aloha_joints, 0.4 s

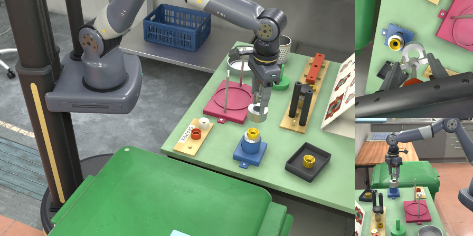R joints 27 45 56 0 79 -44, 562 -262 1025, 0 0 -100, -30 95 1, 56. Torso joints 510. Base. Camera 387 -1291 1768, -4 78 -63, 100 6 0
[0.464, 0.788, 0.973, -0.005, 1.380, -0.772, 0.51, 0.510, 0.000, 0.000, 0.000]

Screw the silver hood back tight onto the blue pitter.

[0.528, 0.808, 0.915, -0.010, 1.416, -0.554, 0.41, 0.510, 0.000, 0.000, 0.000]
